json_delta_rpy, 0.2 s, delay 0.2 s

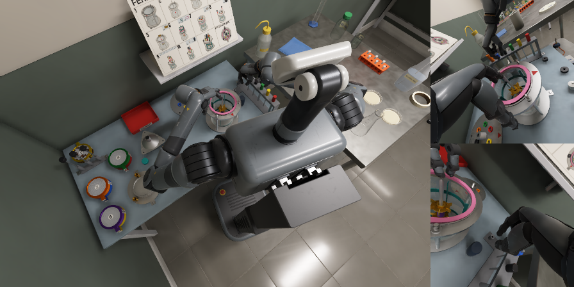R 545 -156 175, 1 0 -100, 86 51 1, 1, tips 17 34 124, 25 59 125, 6 44 75, -13 40 66. L 456 67 199, 1 -12 -99, -51 86 -10, 96, tips 17 12 122, 29 -105 124, 6 -106 125, -13 -40 66. Base. Camera -102 236 1043, 38 -12 -92, -34 -94 -2

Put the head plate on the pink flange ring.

{"right": {"grip": 0.02}, "left": {"position": {"x": 11.6, "y": 13.8, "z": 1.4}, "rotation": {"roll": 0.5, "pitch": 0.1, "yaw": 3.7}, "grip": 0.89, "thumb": {"thumb_x": -0.1, "thumb_y": -13.6, "thumb_z": 2.0}, "index": {"index_x": -0.9, "index_y": 8.8, "index_z": 0.7}, "middle": {"middle_x": 0.0, "middle_y": 7.2, "middle_z": -0.1}}}
